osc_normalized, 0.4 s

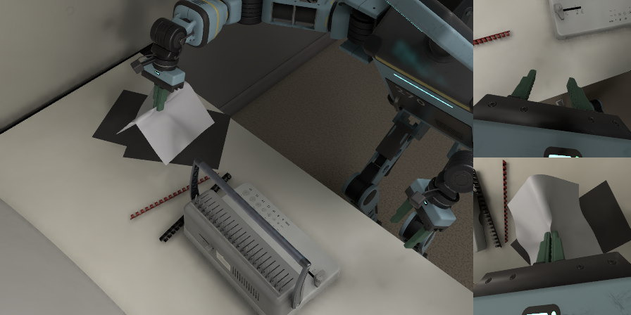R 611 -527 896, 32 4 -95, 11 -99 -1, 2. L 478 176 892, 37 -21 -90, -49 -87 0, 60. Camera 1242 394 1988, -46 -45 -77, -70 71 0

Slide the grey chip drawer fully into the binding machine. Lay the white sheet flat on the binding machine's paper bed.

[-0.271, 0.505, 0.101, -0.017, 0.006, -0.143, 0.92, 0.000, 0.000, 0.000, 0.000, 0.000, 0.000, -0.09]
